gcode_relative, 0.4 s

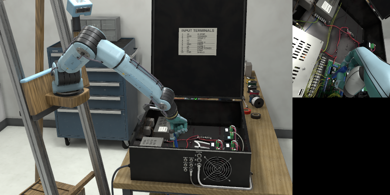R 768 -56 880, 15 -14 -98, 0 99 -14, 3, tips 17 33 106, 18 58 107, 6 44 67, -10 42 60, -22 41 55. Camera 1310 -1493 1633, -40 85 -34, 91 42 -3

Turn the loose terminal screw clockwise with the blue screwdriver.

G91 G1 X18.2 Y-9.4 Z4.1 A5.1 B9.6 C0.5 S1.4
